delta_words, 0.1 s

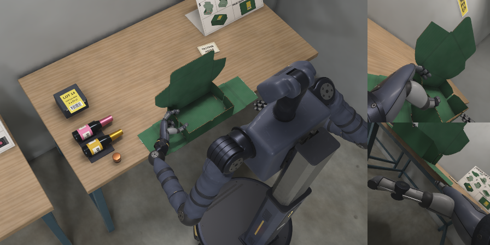R 491 1798 1115, -33 93 16, -84 -37 41, 96, tips 122 1 34, 27 143 97, 4 153 102, -18 144 98, -39 125 83. L 46 1638 1005, 82 10 56, 55 14 -83, 59, tips 22 -11 124, 24 -86 125, 8 -86 125, -10 -41 65, -21 -39 59. Base. Camera 2502, 3 86 52, 100 -4 0

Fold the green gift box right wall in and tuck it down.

R left 15 up 7 away 17 ccw 1t500499498i500499500r500500500l500500500 L down 4 tipaway 0 open 3t493502501i500500500m499500500r500500500l500500500 B500500500
